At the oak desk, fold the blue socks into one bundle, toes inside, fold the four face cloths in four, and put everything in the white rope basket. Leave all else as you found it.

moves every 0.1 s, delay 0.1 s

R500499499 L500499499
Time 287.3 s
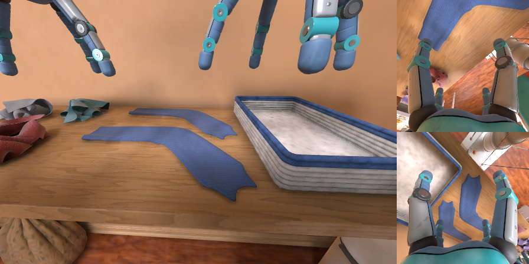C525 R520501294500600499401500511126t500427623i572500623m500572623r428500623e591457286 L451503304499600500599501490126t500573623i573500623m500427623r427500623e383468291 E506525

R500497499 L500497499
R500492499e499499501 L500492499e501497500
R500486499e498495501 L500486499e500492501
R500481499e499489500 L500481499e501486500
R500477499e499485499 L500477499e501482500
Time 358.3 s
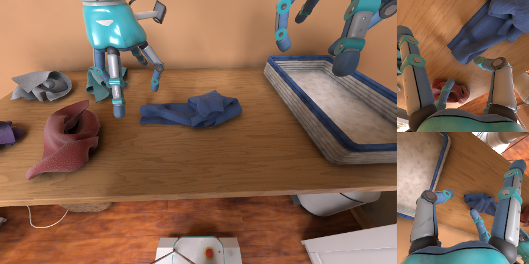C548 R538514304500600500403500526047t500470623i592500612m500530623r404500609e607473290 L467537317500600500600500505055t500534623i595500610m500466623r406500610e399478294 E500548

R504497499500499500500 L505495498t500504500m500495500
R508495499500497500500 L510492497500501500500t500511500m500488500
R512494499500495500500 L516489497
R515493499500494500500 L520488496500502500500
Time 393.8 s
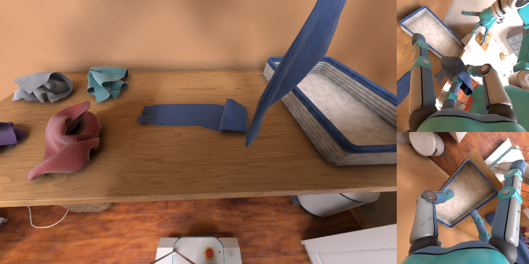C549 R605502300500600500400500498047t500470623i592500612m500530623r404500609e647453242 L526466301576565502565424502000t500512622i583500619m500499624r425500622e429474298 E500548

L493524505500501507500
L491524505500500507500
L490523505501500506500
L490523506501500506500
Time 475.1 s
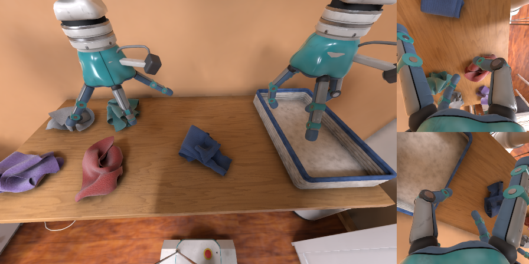C548 R544549308500600500402500520054t500466623i596500608m500534623r404500608e612491279 L457552309500600500551500414037t500533623i598500607m500483623r401500606e391478288 E500548

R469506500501506500500 L492496499
R469506500500506500500 L492496499
R467506501500507500500 L491496499
R466506501500508500500 L489495499
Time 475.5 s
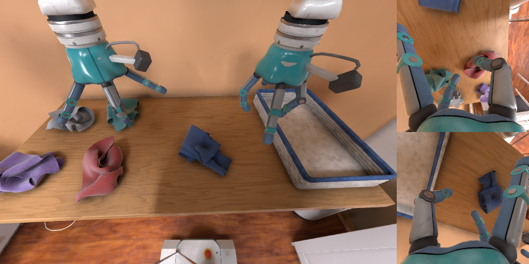C548 R529553309501600500405501530054t500466623i596500608m500534623r404500608e597497286 L453551309500600500551500414037t500533623i598500607m500483623r401500606e387477286 E500548

R466506501500508501500 L488494499
R466507501500508501500 L487494500
R466508501500508500500 L486494499
R468509501501508500500 L485494499
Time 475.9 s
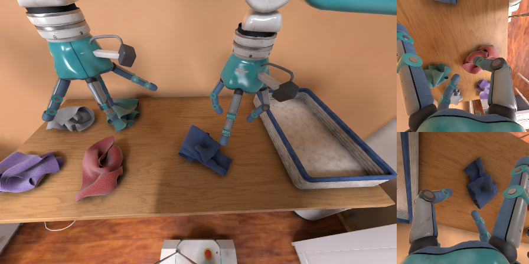C548 R516556310500600500408500540054t500466623i596500608m500534623r404500608e586500288 L448549309500600500551500414037t500533623i598500607m500483623r401500606e384475284 E500548

R470509501501508500500 L485494499
R474510501500508500500 L485494499
R478513501500507501500 L485494499
R482516500500506501500 L486494499
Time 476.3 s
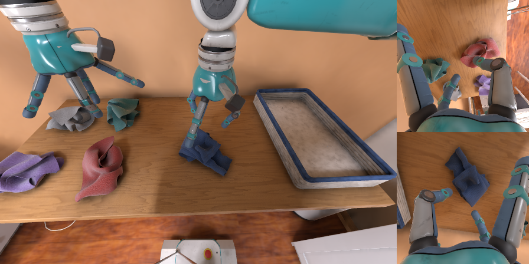C548 R503561311501600500414501551054t500466623i596500608m500534623r404500608e573504289 L441547309500600500551500414037t500533623i598500607m500483623r401500606e379473281 E500548

R486519500501504500500 L487495499
R490520500501503500500 L488496499
R493518500 L491496499
R496514499500501500500 L494497500
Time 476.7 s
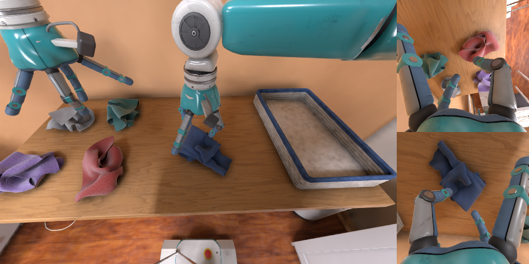C548 R497570311500600500417500556054t500466623i596500608m500534623r404500608e566508288 L435546309500600500551500414037t500533623i598500607m500483623r401500606e375471278 E500548

R498507499500501500500 L497498500
hold
hold
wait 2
R501500499
